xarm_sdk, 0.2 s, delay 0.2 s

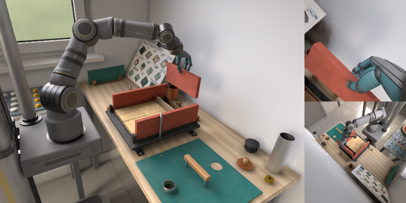R 614 -8 261, 6 0 -100, 100 -1 6, 13, tips 13 26 105, 19 51 106, 3 52 105. Base. Camera 7 -748 601, 45 75 -48, 87 -50 4
arm.set_servo_cartesian([613.7, -8.3, 260.7, 176.3, -0.1, 89.5])
arm.set_gripper_position(140)
arm.move_thumb(12.6, 25.5, 104.6)
arm.move_index(18.6, 50.7, 105.7)
arm.move_middle(3.5, 52.1, 105.1)
base.move(0.0, 0.0, 0.0)

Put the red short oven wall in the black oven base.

arm.set_servo_cartesian([614.3, -8.5, 235.3, 176.3, 0.0, 88.5])
arm.set_gripper_position(0)
arm.move_thumb(15.6, 41.5, 99.6)
arm.move_index(16.8, 40.6, 102.5)
arm.move_middle(3.6, 47.9, 103.3)
